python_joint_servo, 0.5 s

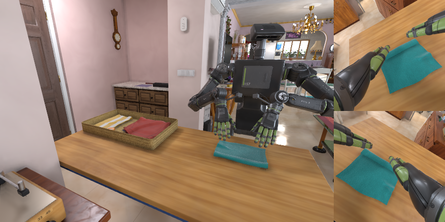R joints 28 31 -34 121 37 -89 49, 429 -104 901, -17 26 -95, 98 11 -14, 30, tips 56 103 75, 27 143 97, 4 153 102, -18 145 98, -40 123 85. L joints 53 35 -69 120 39 -81 79, 423 41 901, -15 -26 -95, -99 4 15, 30, tips 56 -103 75, 27 -144 97, 4 -153 102, -17 -145 97, -39 -123 85. Torso joints 444. Base. Camera 1334 -21 1295, -85 -44 -31, -46 89 -1
right.servo_j([0.483, 0.549, -0.600, 2.110, 0.641, -1.555, 0.851])
right.gripper.move(0.030)
right.move_thumb(0.056, 0.103, 0.075)
right.move_index(0.027, 0.143, 0.097)
right.move_middle(0.004, 0.153, 0.102)
right.move_ring(-0.018, 0.145, 0.098)
right.move_little(-0.040, 0.123, 0.085)
left.servo_j([0.928, 0.615, -1.207, 2.090, 0.676, -1.412, 1.385])
left.gripper.move(0.030)
left.move_thumb(0.056, -0.103, 0.075)
left.move_index(0.027, -0.144, 0.097)
left.move_middle(0.004, -0.153, 0.102)
left.move_ring(-0.017, -0.145, 0.097)
left.move_little(-0.039, -0.123, 0.085)
torso.move(0.444)
base.move(0.000, 0.000, 0.000)

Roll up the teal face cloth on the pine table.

right.servo_j([0.482, 0.550, -0.601, 2.110, 0.638, -1.553, 0.850])
right.move_thumb(0.056, 0.104, 0.074)
right.move_middle(0.004, 0.153, 0.103)
right.move_ring(-0.018, 0.144, 0.098)
left.servo_j([0.927, 0.616, -1.208, 2.090, 0.673, -1.410, 1.386])
left.gripper.move(0.057)
left.move_thumb(0.071, -0.040, 0.114)
left.move_index(0.022, -0.114, 0.121)
left.move_middle(0.004, -0.124, 0.122)
left.move_ring(-0.015, -0.131, 0.110)
left.move_little(-0.036, -0.119, 0.089)
